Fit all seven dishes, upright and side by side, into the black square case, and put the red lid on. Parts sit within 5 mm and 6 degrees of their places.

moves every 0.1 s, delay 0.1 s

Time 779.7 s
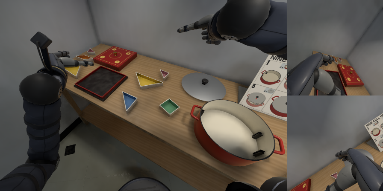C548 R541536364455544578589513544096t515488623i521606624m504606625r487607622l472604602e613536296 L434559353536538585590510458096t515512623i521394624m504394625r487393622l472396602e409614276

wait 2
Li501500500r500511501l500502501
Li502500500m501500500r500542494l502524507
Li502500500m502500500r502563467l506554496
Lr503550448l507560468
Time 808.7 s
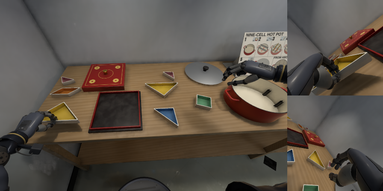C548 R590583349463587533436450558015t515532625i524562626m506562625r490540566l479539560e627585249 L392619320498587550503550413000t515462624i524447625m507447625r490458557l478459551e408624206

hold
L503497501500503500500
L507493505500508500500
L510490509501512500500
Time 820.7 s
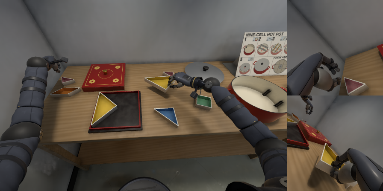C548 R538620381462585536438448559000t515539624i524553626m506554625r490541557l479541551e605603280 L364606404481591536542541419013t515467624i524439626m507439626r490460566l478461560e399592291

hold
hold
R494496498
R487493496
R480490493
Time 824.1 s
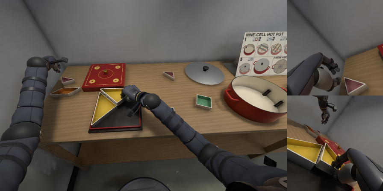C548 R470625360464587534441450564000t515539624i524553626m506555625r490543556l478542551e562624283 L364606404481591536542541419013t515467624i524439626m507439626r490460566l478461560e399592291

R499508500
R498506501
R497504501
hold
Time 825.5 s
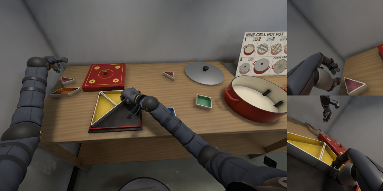C548 R469630361464587534441451564005t515536625i524556626m506557626r490543556l478542551e561624282 L364606404481591536542541419013t515467624i524439626m507439626r490460566l478461560e399592291

Rt500497500m500503500r500499504l500499503
Rr500498507l501498505
Ri500501500r500499504
R501499500r500501503l500500502 L500501500t500502500i500499499m500499499
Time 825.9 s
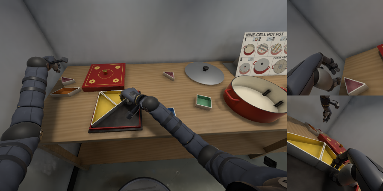C548 R469630361464587534441451564014t515532625i524561626m506561626r490541561l478540554e561624282 L364606404481591536542541419013t515467624i524439626m507439626r490460566l478461560e399592291

R504491499i500500499r500500502l500500502 L500508500
R508481499500501500500r500499503 L500517500t500501500i500499500m500499500
R517474498500504500500l501499502 L500526500500499500500
R526471497500507500500l500500502 L500531500
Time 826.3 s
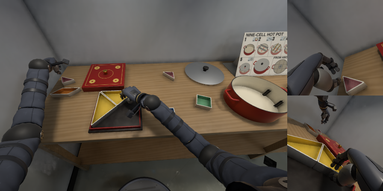C548 R471626360465587534441451564014t515532625i524561625m506561626r490541565l478539558e562624283 L364610404481591536542541419015t515469624i524438625m507438625r490460566l478461560e399593290

R537475496500510500500 L500527500
R545482496500512499500l500500501 L500518500
R549488496500513499500 L501509499
R550492495500514499500
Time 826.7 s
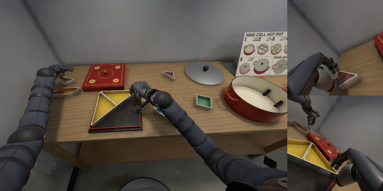C548 R487615359470587539451451572014t515532625i524561625m506561626r490540566l478539560e569624279 L364621404481591536543541419016t515468624i524438625m507438625r490460566l478461560e401596289

R550495495499515499500 L500500500
R550496496499515499500
R550496496500516499500
R550496496500516499500
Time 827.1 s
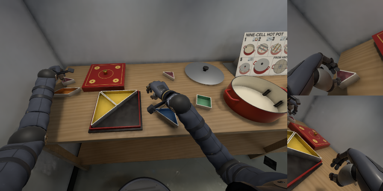C548 R509612357480587544467452581014t515532625i524561625m506561626r490540566l479539560e578626271 L364622404481591536543541420016t515468624i524438625m507438625r490460566l478461560e401597289

R550496495500516499500
R551495496500516499500
R551495496499516499500e517496485
R550496496499516500500e516496486
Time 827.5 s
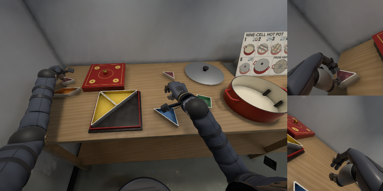C548 R532610355492587548488452587014t515532625i524561625m506561626r490540566l479539560e584626262 L364622404481591536543541419016t515468624i524438625m507438625r490460566l478461560e401597289

R550496496500516499500
R550496496500515499500
R550496496499514499500
R550496496499514499500
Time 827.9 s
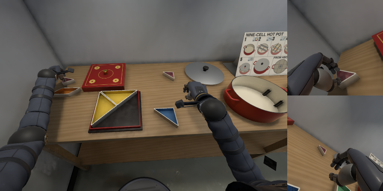C548 R558608353504588548510452587014t515532625i524561625m506561626r490540566l479539560e592623254 L364622404481591536543541419016t515468624i524438625m507438625r490460566l478461560e401597289

R547495497500513499500
R543496497500511499500
R534497498499508500500
R523498498499505500500
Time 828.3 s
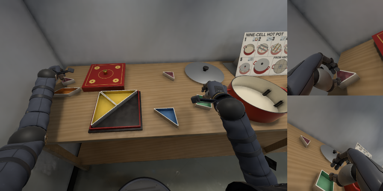C548 R578606351513588545526453584014t515532625i524561625m506561626r490540566l479539560e597621249 L364622404481591536543541419016t515468624i524438625m507438625r490460566l478461560e401597289

R512499499500503499500
hold
hold
hold
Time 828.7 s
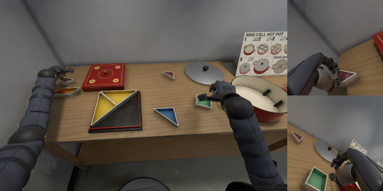C548 R583606351515588545528453584014t515532625i524561625m506561626r490540566l479539560e597621249 L364622404481591536543541420016t515468624i524438625m507438625r490460566l478461560e401597289

L500508500
L500516500500499500500
L500519500
L500517500
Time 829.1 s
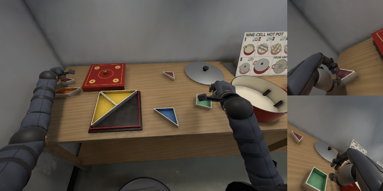C548 R583606351515588545528453583014t515532625i524561625m506561626r490540566l479539560e597621249 L364626404481591536544541420016t515468624i524438625m507438625r490460566l478461560e402597289

L500514500
L500510500
L500505500
hold
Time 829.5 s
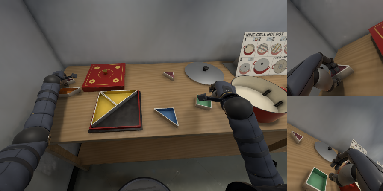C548 R583606351515588545528453583014t515532625i524561625m506561626r490540566l479539560e597621249 L364632404481591536544541420016t515468624i524438625m507438625r490460566l478461560e403598290

hold
Lt500496500i500504500m500504500
Li500505500m500505500
Lt500496500i500506500m500505500
Lt500496500i500506500m500506500
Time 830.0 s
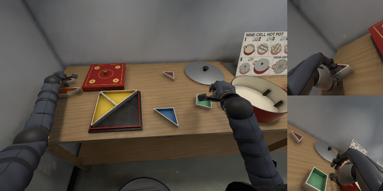C548 R583606351515588545528453583014t515532625i524561625m506561626r490540566l479539560e597621249 L364632404481591536544541420010t515466624i524441626m507441625r490460566l478461560e403598290

Lt500496500i500506500m500506500
Lt500496500i500505499m500506499
Lt500499499i499502499m499502499
Lt501494497i499503498m499502498r500500499l500500499
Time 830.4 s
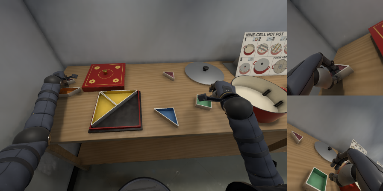C548 R583606351515588545528453583014t515532625i524561625m506561626r490540566l479539560e597621249 L364632404481591536544541420002t515463625i525447626m507447626r490460566l478461560e403598290

Lt501489496i498505498m499504497r500500497l501500497
Lt502488496
L500499500m500505498r500500497l501499497
L500496500r500500497
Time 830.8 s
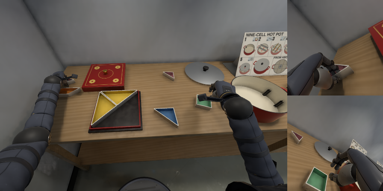C548 R583606351515588545528453584014t515532625i524561625m506561626r490540566l479539560e597621249 L364632404481591536544541420000t515462624i524447625m506447625r490460563l479461557e403598290

L500492500t501490497r500500497l500500498
L499488500r500500497l500500498
L499484500
L500478500r500499497l500499498
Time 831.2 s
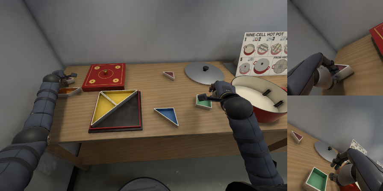C548 R583606351515588545528453584014t515532625i524561625m506561626r490540566l479539560e597621249 L364629404481591536544541420000t515462624i524447626m507447625r490460560l479460554e403597290

L500476499
L500480499
L500486500r499499499l500499498
L501493500
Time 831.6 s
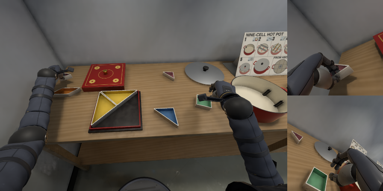C548 R583606351515588545528453583014t515532625i524561625m506561626r490540566l479539560e597621249 L363620404481591536544541420000t515462624i524447626m507447625r490459557l479459552e401596290

hold
Lm499505497r500499499
L500499500
hold
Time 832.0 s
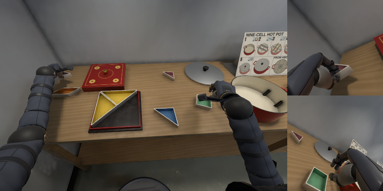C548 R583606351515588545528453584014t515532625i524561625m506561626r490540566l479539560e597621249 L364619404481591536544541420000t515462624i524447626m506447625r490458557l478458551e401596290

hold
L500492500500502500500
L503485499500503500500
L513483494500505501500e492503492
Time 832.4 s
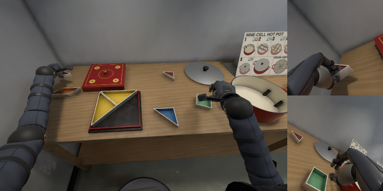C548 R583606351515588545528453584014t515532625i524561625m506561626r490540566l479539560e597621249 L364617404481591536543541419000t515462624i524447626m506447625r490458556l478458551e401595290

L524487490500507500500
L534492486500509500500
L542495484500511500500
L545498483499513499500
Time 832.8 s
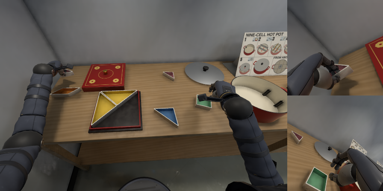C548 R583606351515588545528453583014t515532625i524561625m506561626r490540566l479539560e597621249 L374612400484591538534541416000t515462624i524447626m506447625r490458556l478458551e399600285

L546499482499514499500
L546500482500514500500
L547501482500514500500
L547501482499515499500
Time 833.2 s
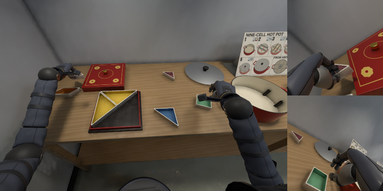C548 R583606351515588545528453584014t515532625i524561625m506561626r490540566l479539560e597621249 L397611392493591540514541410000t515462624i524447626m506447625r490458556l478458551e398608276

L547500482499516499500
L547500482500515499500
L547500483500515499500
L546500483499516500500
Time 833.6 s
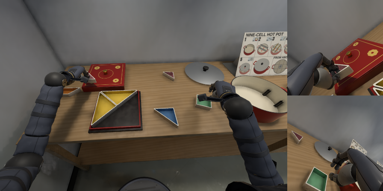C548 R583606351515588545528453584014t515532625i524561625m506561626r490540566l479539560e597621249 L415611385502591541496541409000t515462624i524447626m506447625r490458556l478458551e398611272

L546500483499516500500
L546500482499515499500
L547500482500515499500
L547499483500515499500
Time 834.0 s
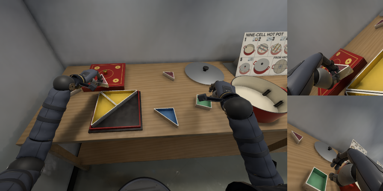C548 R583606351515588545528453584014t515532625i524561625m506561626r490540566l479539560e597621249 L436611377511592538475540412000t515462624i524447626m506447625r490458556l478458551e399612271

L546499483499514500500
L546500483500514500500
L546500484500514499500
L545501484499513500500
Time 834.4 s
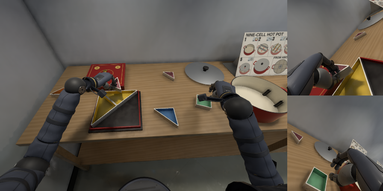C548 R583606351515588545528453584014t515532625i524561625m506561626r490540566l479539560e597621249 L457611369519592535456539419000t515462624i524447626m506447625r490458556l478458551e403614272

L542503484500511500500
L536508486500510499500
L527511490500508499500t500490497i499506498m500504499r500499500
L515514495500505500500
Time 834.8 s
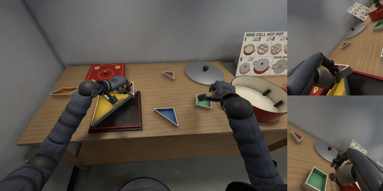C548 R583606351515588545528453584014t515532625i524561625m506561626r490540566l479539560e597621249 L476613362525592530442539428000t515462624i524447626m506447625r490458556l478458551e408616274

L505515498500504500500
L500509499
L499502500i499504498m500506497
hold
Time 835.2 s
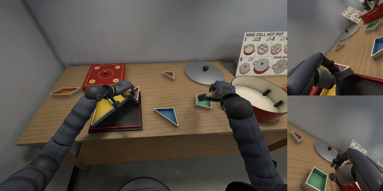C548 R583606351515588545528453584014t515532625i524561625m506561626r490540566l479539560e597621249 L480619360527592528438539432000t514462624i524448625m506446626r490457556l478458551e409617272

hold
L501501500500497500500
L501502499500494500500
L501503499499494500500
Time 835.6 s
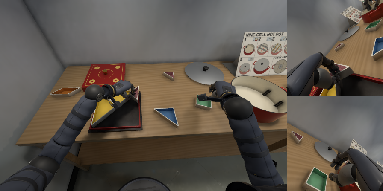C548 R583606351515588545528453584014t515532625i524561625m506561626r490540566l479539560e597621249 L480619360526592529440539431000t514462624i524448625m507446626r490457556l478458551e410617272

L501503500500494500500
L500505500500496500500
L499508499
L497509497
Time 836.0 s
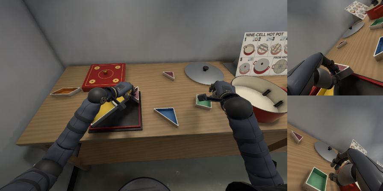C548 R583606351515588545528453584014t515532625i524561625m506561626r490540566l479539560e597621249 L480621360524592530445539426000t514462624i524448625m507446626r490457556l478458551e412619270

L495508496
L496508497
L498509498
L499510500
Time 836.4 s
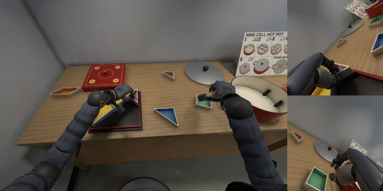C548 R583606351515588545528453583014t515532625i524561625m506561626r490540566l479539560e597621249 L479625359524592530445539426000t514462624i524448625m507446626r490457556l478458551e411621267

L500509501
L502507504
L503505506t502490497m499506497
L502502505
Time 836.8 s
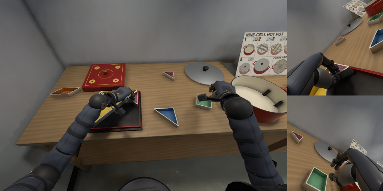C548 R583606351515588545528453583014t515532625i524561625m506561626r490540566l479539560e597621249 L479629360524592530445539426000t514462624i524448625m507446626r490457556l478458551e411621267

hold
hold
hold
L499499500500501500500
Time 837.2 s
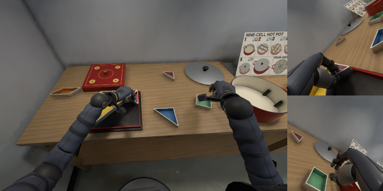C548 R583606351515588545528453583014t515532625i524561625m506561626r490540566l479539560e597621249 L480629361524592530445539426000t515462624i524447625m507446626r490457556l478458551e412621267

L499500500500503500500t501492497i499503499m499504497
Lt500497499i500501500m500502499
Lt500501500i500499500m500499500
L500499499t500502500i500498500m500498500
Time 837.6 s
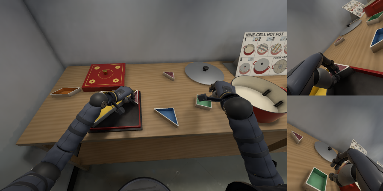C548 R583606351515588545528453584014t515532625i524561625m506561626r490540566l479539560e597621249 L479629361525592530443539427001t514462624i524447626m506446625r490457556l478458551e411620268

Lt500503500i500497500m500497500
Lt500504500i500496500m500496500
Lt500504500i500494500m500495500r500501502l500501504
Lt501502500r500502506l500501503
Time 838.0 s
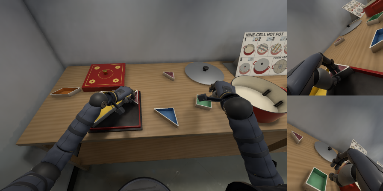C548 R583606351515588545528453583014t515532625i524561625m506561626r490540566l479539560e597621249 L479629361525592530443539427007t514465624i524444625m507442626r490457556l478458551e411620268

Lr500501504l501502506
Ll500501503
R500501500t500499500i500501500m500501500 L499499500r500500502l500500503
R500508500e501500494 L497492501l500500502
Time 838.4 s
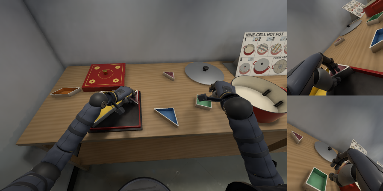C548 R583606351515588545528453583014t515532625i524561625m506561626r490540566l479539560e597621249 L479629361525592530443539427014t515467624i524439625m507439626r490459561l478460556e411620268

R500517500 L493482501r500500502
R500526500 L485475502501495500500r500500502l501500501
R500532499 L477472504501490500500r500500502l501500501
R499527499 L468476505501486500500r500500502
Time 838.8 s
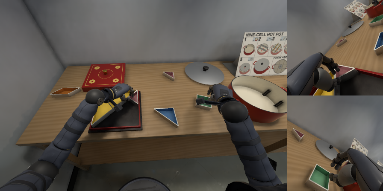C548 R583615351515588544528453584016t515531625i524562625m506562626r490540566l479539560e594623241 L474621362523592532447539425014t515467624i524439626m507439626r490459564l479460558e408618269

R500519500 L462483507501483500500
R500510500 L461489507501483500500r500501501
L462492507501483500500r500501501
L463495506501482500500
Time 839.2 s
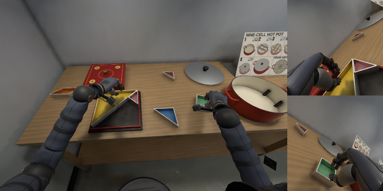C548 R583622351515588545528453583016t515531625i524562625m506562626r490540566l479539560e593624239 L460614365516591537465541416014t515467624i524439626m507439626r490459565l479460559e406618267

L464496506501482500500
L465497506501483500500
L466497506501483500500
L466497507501482501500
